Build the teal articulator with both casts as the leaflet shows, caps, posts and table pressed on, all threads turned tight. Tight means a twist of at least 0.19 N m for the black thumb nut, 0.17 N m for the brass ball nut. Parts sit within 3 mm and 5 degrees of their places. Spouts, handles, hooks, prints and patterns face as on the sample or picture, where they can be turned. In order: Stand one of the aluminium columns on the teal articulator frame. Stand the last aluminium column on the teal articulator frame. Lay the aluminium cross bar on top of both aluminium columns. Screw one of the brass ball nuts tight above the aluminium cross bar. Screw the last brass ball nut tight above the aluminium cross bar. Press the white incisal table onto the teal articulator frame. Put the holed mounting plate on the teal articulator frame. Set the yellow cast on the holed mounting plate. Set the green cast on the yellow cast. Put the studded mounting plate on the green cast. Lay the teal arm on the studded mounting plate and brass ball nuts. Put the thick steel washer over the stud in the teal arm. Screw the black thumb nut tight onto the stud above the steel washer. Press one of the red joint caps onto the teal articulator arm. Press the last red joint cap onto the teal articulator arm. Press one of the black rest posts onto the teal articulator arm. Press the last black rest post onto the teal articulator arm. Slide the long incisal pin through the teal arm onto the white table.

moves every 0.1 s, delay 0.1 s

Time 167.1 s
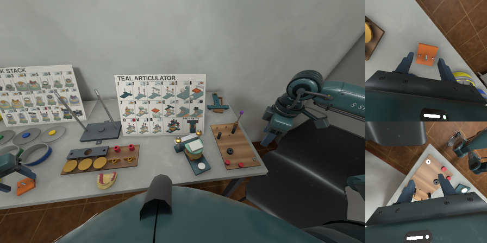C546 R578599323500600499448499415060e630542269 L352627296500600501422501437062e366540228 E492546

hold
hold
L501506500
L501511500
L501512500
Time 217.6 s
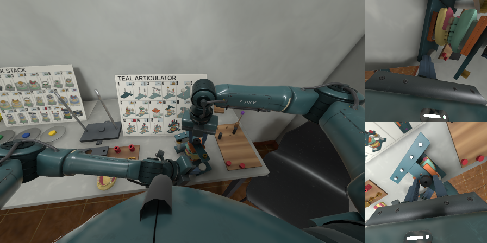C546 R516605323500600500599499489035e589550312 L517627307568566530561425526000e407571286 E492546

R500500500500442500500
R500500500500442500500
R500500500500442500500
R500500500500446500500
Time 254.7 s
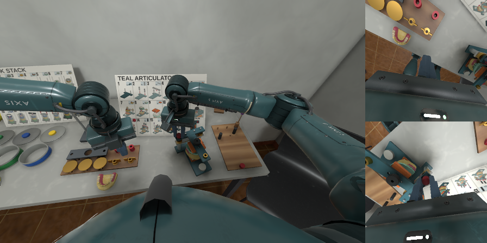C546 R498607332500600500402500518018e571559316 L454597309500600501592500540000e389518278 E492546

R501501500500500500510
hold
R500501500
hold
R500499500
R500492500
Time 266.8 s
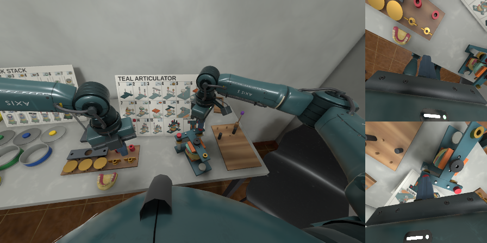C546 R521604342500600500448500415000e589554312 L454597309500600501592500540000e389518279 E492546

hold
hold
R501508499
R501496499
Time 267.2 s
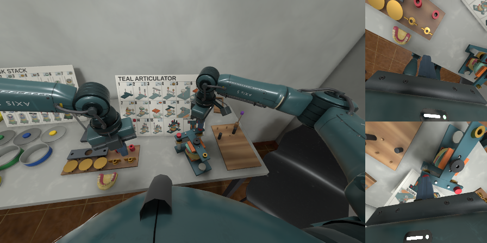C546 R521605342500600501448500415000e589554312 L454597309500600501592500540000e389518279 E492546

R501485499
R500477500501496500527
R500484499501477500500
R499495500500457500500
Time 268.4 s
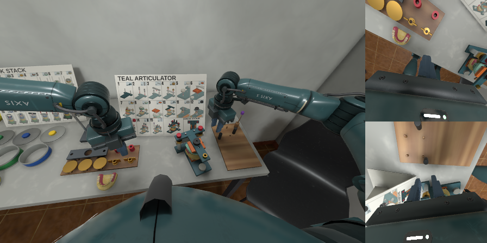C546 R541612345500600499541499409027e601553304 L454597309500600500592500540000e389518278 E492546

R518518503
R506506501
hold
hold
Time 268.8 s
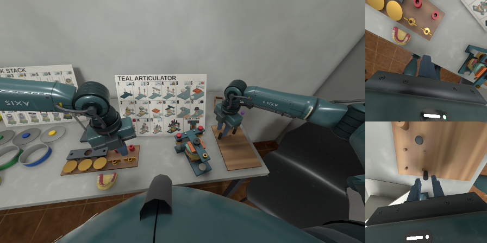C546 R547618346500600499545499411027e605555301 L454597309500600500592500540000e389518278 E492546

R500500500500499500500
hold
R500503500
R500509501
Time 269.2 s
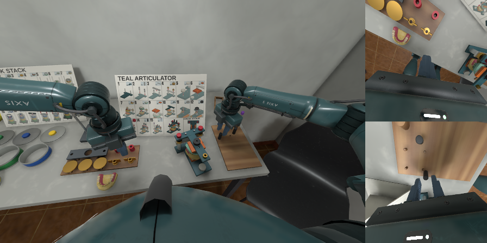C546 R547618346500600499546499411027e605555301 L454597309500600500592500540000e389518278 E492546

R500515500
R500517500
R499515500
R499512500
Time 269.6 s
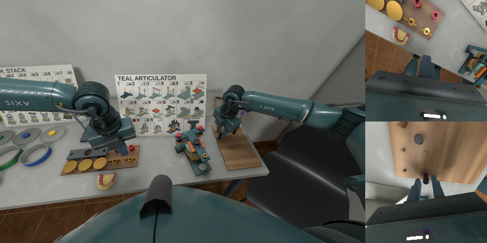C546 R547624346500600499545499411027e605557300 L454597309500600500592500540000e389518278 E492546

R500508500
hold
hold
R500500500500500500473
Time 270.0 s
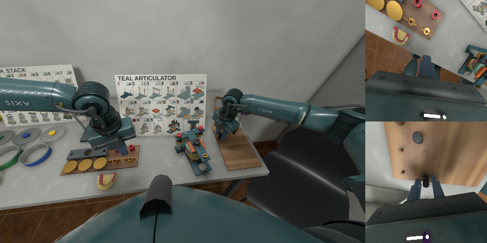C546 R547627346500600499546499411027e604559300 L454597309500600500592500540000e389518278 E492546

hold
hold
hold
hold
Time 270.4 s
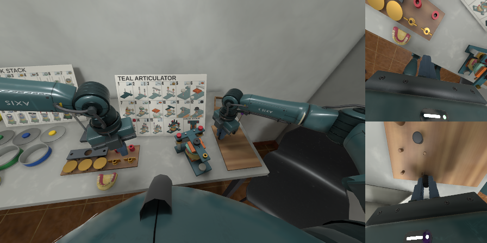C546 R547627346500600499546499411013e604559300 L454597309500600500592500540000e389518278 E492546

hold
R500499500
R500494500
R500486500
R499475500
R497468497
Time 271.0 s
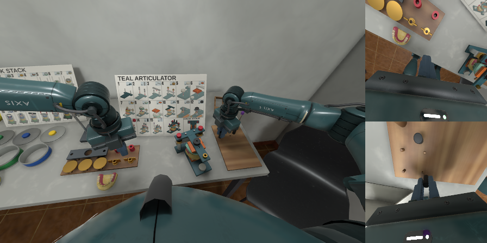C546 R547623346500600499546499411013e605558300 L454597309500600500592500540000e389518278 E492546

R487469487500496500500
R475474477500492500500
R465477473500490499500
R461477475500489500500
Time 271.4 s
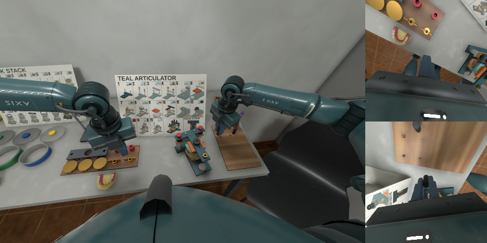C546 R540611340500600500552500415013e605554302 L454597309500600500592500540000e389518278 E492546

R458477480499488500500
R455477486499488500500e467491522
R452478494500489500500
R454479500500489500500
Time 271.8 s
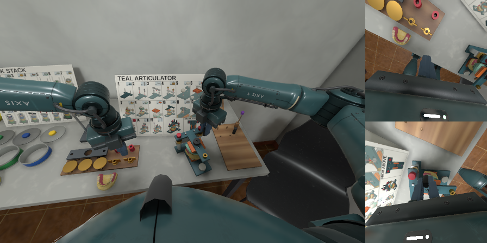C546 R522601333501600499566499425013e594551309 L454597309500600500592500540000e389518278 E492546

R459484504500490500500
R466491506500492500500
R480505504
R494514502
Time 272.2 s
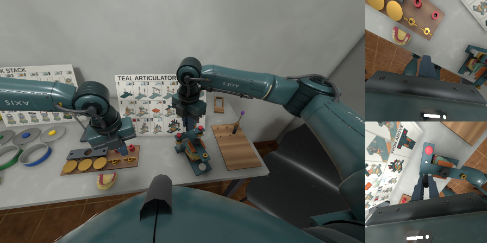C546 R506595334501600499575499434013e579548316 L454597309500600500592500540000e389518278 E492546

R501513500500500501500
hold
R500501500
hold
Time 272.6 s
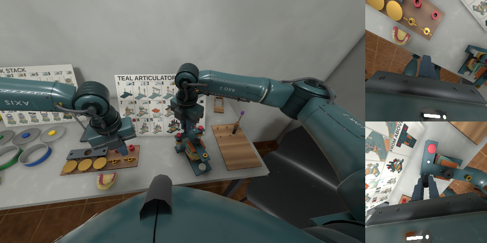C546 R505600334500600499575499434013e577550316 L454597309500600500592500540000e389518278 E492546

hold
R500502501
R500504501
R500506501
R500507501
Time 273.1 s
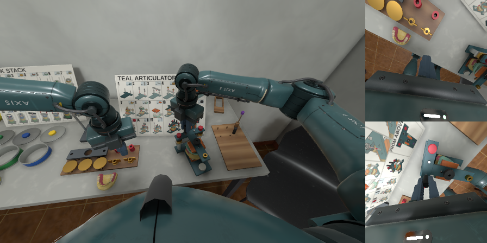C546 R505600335501600499575499434013e577550316 L454597309500600500592500540000e389518278 E492546

R500507500
R500506500
R500504500
hold
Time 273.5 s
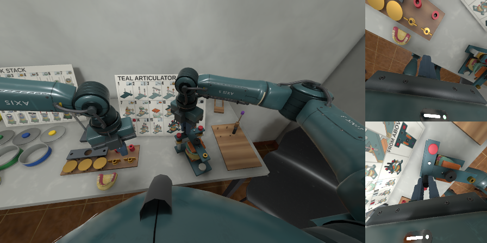C546 R505603335500600499575499434013e577552316 L454597309500600500592500540000e389518278 E492546

hold
R500502500500500500510
hold
hold
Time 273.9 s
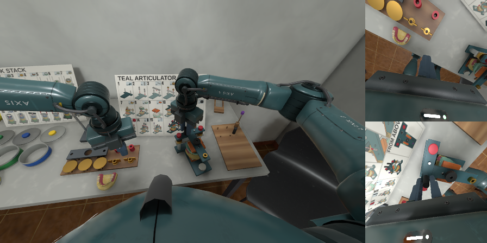C546 R505604335500600499575499434023e577552316 L454597309500600500592500540000e389518278 E492546

hold
R500492500
R500478500
R500475500500500500477
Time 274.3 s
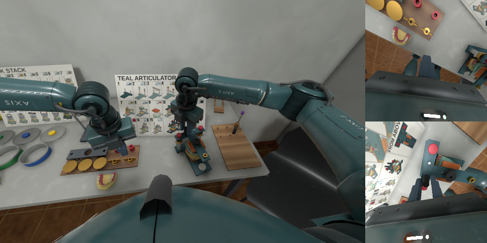C546 R505601335500600499575499434023e577551316 L454597309500600500592500540000e389518278 E492546

R500485499
R500497500
hold
hold
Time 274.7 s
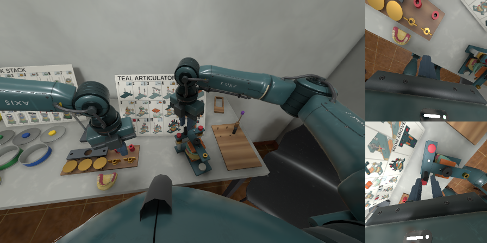C546 R505596335500600499575499434023e577548316 L454597309500600500592500540000e389518278 E492546

hold
hold
hold
hold
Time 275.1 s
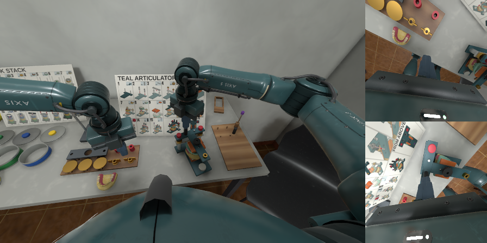C546 R505596335500600499575499434000e577548316 L454597309500600500592500540000e389518278 E492546

hold
R500502500
R500505500
R500509500
R500511500
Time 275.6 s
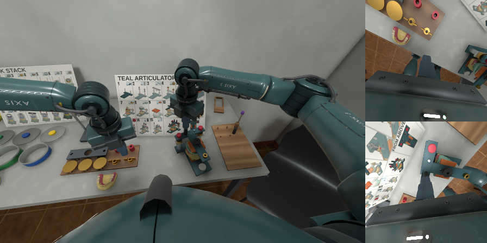C546 R505597335500600499575499434000e577549316 L454597309500600500592500540000e389518278 E492546

R501514500
R501519500
R501521500
hold
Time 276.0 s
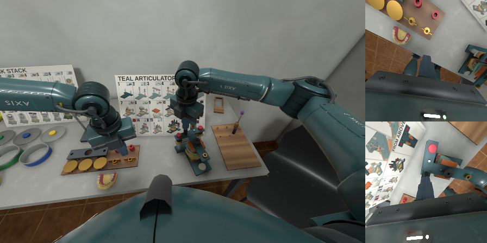C546 R505598335500600500575500434000e577550317 L454597309500600501592500540000e389518279 E492546

hold
R501509500
R502497500499500499500
R510493503500499499500
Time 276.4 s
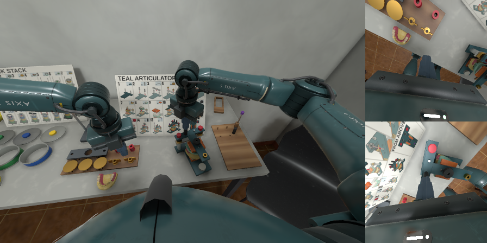C546 R505598335500600500575499434000e577549317 L454597309500600501592500540000e389518278 E492546

R522492507502499499527
R536502511504499498500
R546512515504499497500
R551518517504498496500
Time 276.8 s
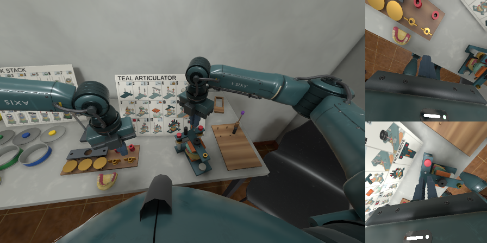C546 R516597338503600503576500435012e584548315 L454597309500600501592500540000e389518278 E492546

R552517517505498496500
R552517517505498496500
R552518517505498496500
R552518517504498496500
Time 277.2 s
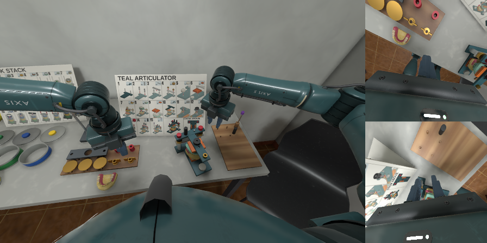C546 R538604345508599510578500437027e599549307 L454597309500600501592500540000e389518278 E492546

R552517517504498496500
R551517517505498496500
R548518516505499496500
R534519511503499497500
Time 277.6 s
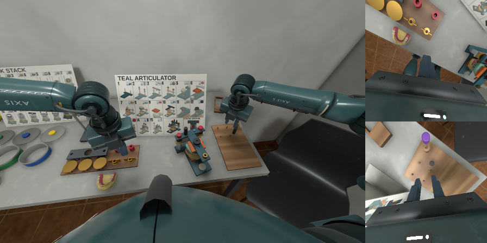C546 R559612352513598516579500439027e610549298 L454597309500600500592500540000e389518278 E492546

R519519506
R506513502501500499500
hold
hold
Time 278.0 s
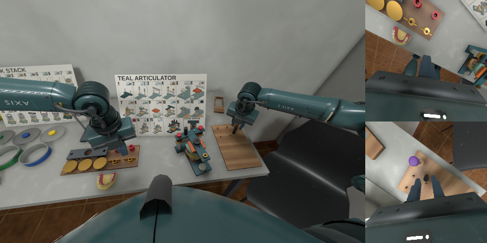C546 R567618354515597519580499440027e613551295 L454597309500600500592500540000e389518278 E492546

hold
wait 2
R500506500
R500512500
R500516500
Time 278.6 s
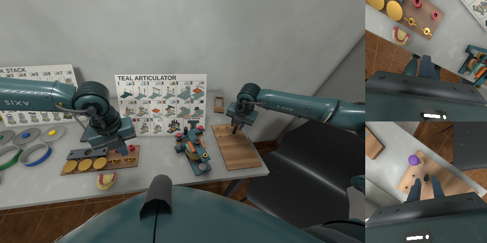C546 R566620354515597519580499440027e613551295 L454597309500600500592500540000e389518278 E492546

R500516500
R500513500
R500509500
R500505500
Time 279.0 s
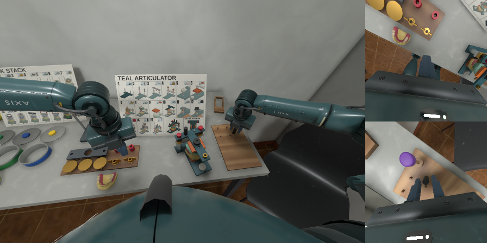C546 R566625355515597519580499439027e612554295 L454597309500600500592500540000e389518278 E492546

hold
hold
R500500500500500500473
hold
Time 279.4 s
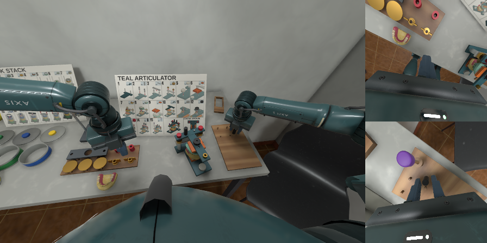C546 R566626354515597519580499440026e612554295 L454597309500600500592500540000e389518278 E492546

hold
hold
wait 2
R500498500
R499493499
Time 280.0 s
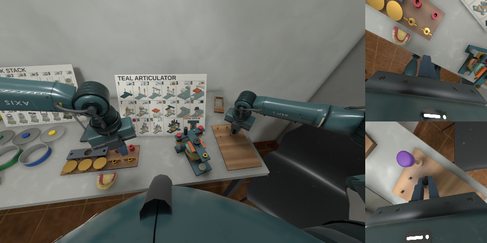C546 R566626354515597519580499440012e612554295 L454597309500600500592500540000e389518278 E492546

R498487498
R498477498
R496469498500499501500
R483468495500498501500
